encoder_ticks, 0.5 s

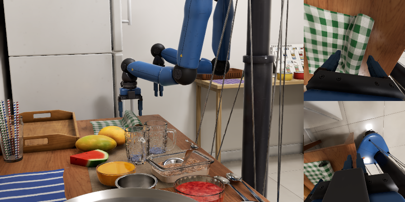R joints -10 -6 117 1 -111 66, 387 -159 872, 0 1 -100, -83 -56 -1, 16. L joints -22 6 93 0 -99 146, 445 70 812, 0 1 -100, -83 -56 0, 81. Torso joints 716. Base. Camera -227 1547 1176, 35 -92 -18, -94 -35 -2
1933,1983,3376,2054,788,2804,16,1799,2115,3106,2045,922,3705,81,716,0,0,2048

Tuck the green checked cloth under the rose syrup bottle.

1933,1985,3374,2054,788,2804,16,1832,2140,3032,2103,930,3680,51,716,0,0,2048
